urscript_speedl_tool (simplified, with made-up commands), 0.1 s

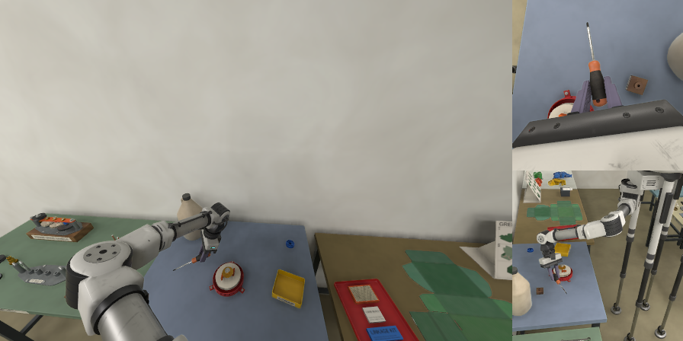R -226 666 450, -38 91 -17, -40 0 92, 25. Base. Camera 749, 0 49 87, 100 0 0

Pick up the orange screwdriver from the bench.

speedl(in_tool([0.009, -0.007, -0.089, -0.21, -0.34, 0.58]), a=5)
rq_move(255)
set_base([0.000, 0.000, 0.00])
